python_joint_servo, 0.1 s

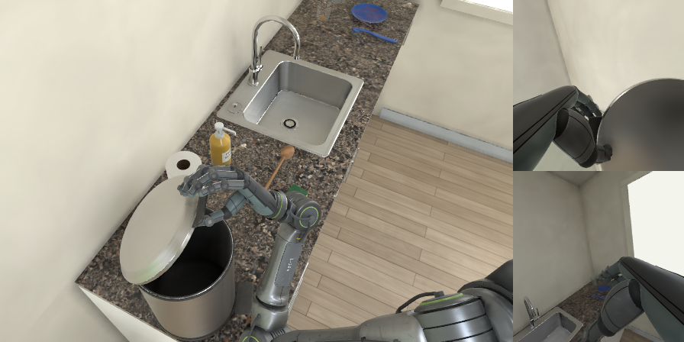R joints 24 90 105 75 -40 70, 674 -513 605, 58 55 -60, 81 -47 35, 114, tips 18 -13 147, 25 124 148, 5 125 149, -15 125 145, -33 123 122. L joints 15 36 133 -77 -86 -2, 449 601 529, -21 98 3, -53 -9 -85, 56, tips 18 -19 148, 25 -93 149, 5 -92 150, -15 -94 145, -33 -96 130. Torso joints 930. Camera 40 634 1164, 56 -22 -80, -32 -95 4
right.servo_j([0.422, 1.563, 1.841, 1.313, -0.698, 1.213])
right.gripper.move(0.114)
right.move_thumb(0.018, -0.013, 0.147)
right.move_index(0.025, 0.124, 0.148)
right.move_middle(0.005, 0.125, 0.149)
right.move_ring(-0.015, 0.125, 0.145)
right.move_little(-0.033, 0.123, 0.122)
left.servo_j([0.270, 0.633, 2.320, -1.347, -1.493, -0.027])
left.gripper.move(0.056)
left.move_thumb(0.018, -0.019, 0.148)
left.move_index(0.025, -0.093, 0.149)
left.move_middle(0.005, -0.092, 0.150)
left.move_ring(-0.015, -0.094, 0.145)
left.move_little(-0.033, -0.096, 0.130)
torso.move(0.930)

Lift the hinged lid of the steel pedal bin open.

right.servo_j([0.420, 1.565, 1.841, 1.314, -0.696, 1.213])
left.servo_j([0.254, 0.854, 2.340, -1.074, -1.590, -0.064])
left.gripper.move(0.054)
left.move_thumb(0.018, -0.021, 0.148)
left.move_middle(0.005, -0.093, 0.149)
